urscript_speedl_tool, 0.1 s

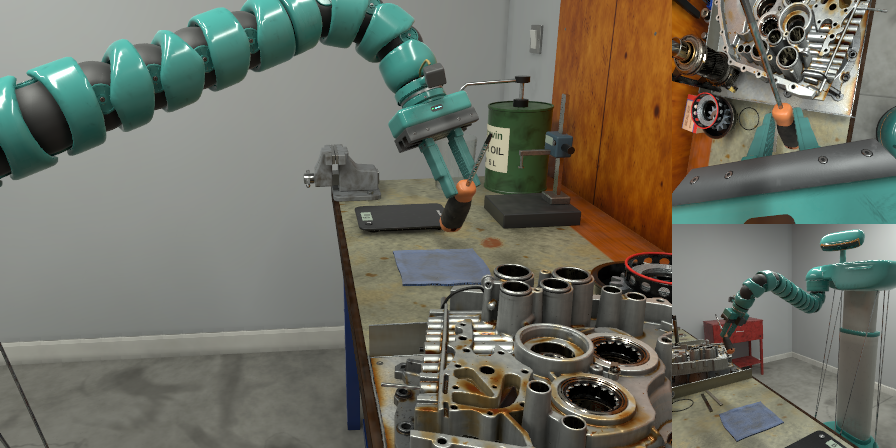R 165 226 803, 35 84 -41, -90 18 -41, 27. Camera 1335, -1 33 94, 100 3 0

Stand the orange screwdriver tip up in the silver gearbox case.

speedl(in_tool([0.145, 0.007, 0.019, 0.02, 0.69, -0.31]), a=5)
rq_move(255)
